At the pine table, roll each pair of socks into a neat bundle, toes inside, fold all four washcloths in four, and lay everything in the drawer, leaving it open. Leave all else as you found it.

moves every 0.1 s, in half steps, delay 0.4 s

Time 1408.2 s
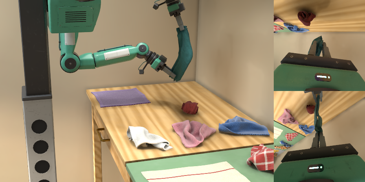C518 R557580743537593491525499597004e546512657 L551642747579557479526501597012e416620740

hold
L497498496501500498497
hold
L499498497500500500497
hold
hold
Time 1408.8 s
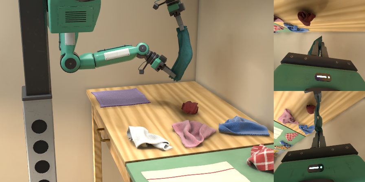C518 R557580743537593491525499597004e546512657 L551642748579557479526501597009e416620740

hold
hold
hold
R496496498499498502500 L497496496509506491500
R496494500 L498494495518512483500e482500534
R496492500501500503500 L497494494522514480500
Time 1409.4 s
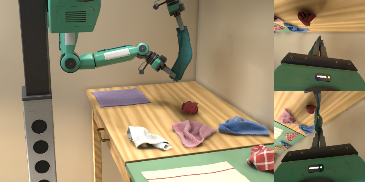C518 R557580743537593491525499597004e546512657 L551642747579557479526501597004e416620740

R497492501501500503500 L498494492520514479500
R497492501500498504500 L498496492520514479500
R496494500 L499496493521512477500
R496494498501498503500 L499494493523510478500
R496492500 L498494492523510478500
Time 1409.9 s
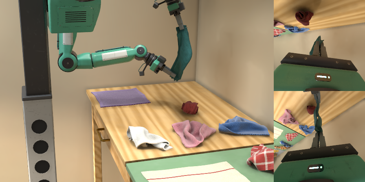C518 R557579743535593491525500597004e546511657 L551641746584549479533483593004e412620747

R497492501501500503500 L498494492523510478500
R497492501501500503500 L499494493523510478500
R496494500502498505500 L499494493522510480500
R496494498 L499496493522508480500
R498492499501498503500 L498494490523508478500
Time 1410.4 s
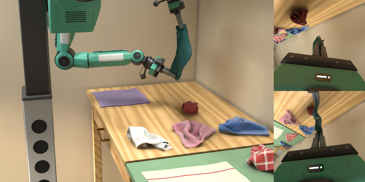C518 R556578744532594492524500597004e546511657 L551640745591536479536458583004e408619757

R496492498501498503500 L498494490526506477500
R496492500 L498496492525506479500
R496492500501500503500 L498494492525504479500
R496492500501500503500 L499494493525504479500
R496494498501498503500e499496502 L499496493525504479500
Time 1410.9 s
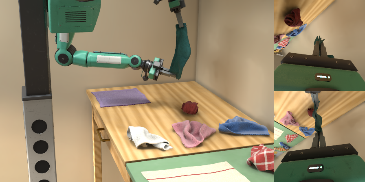C518 R556576745529595493522500597004e546511656 L552639744595523478531434568004e407616768

R496496498501498503500e499496502 L499496493526504485500
L497498496530502491500
R495498497 L497498496532502492500
R495500497 L497498496532504492500
R496500498501500503500 L499498497531504494500
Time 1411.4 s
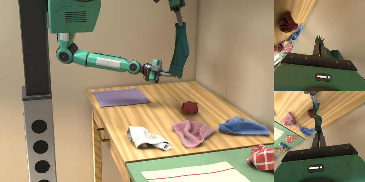C518 R555575745527596493522501598004e546511656 L552639742597511478521416550004e408615773

R496500498 L498498499531504494500
R496500498 L499498497532502492500
L499498497532502492500
R495500497 L497500496531504494500
L498498499531504494500
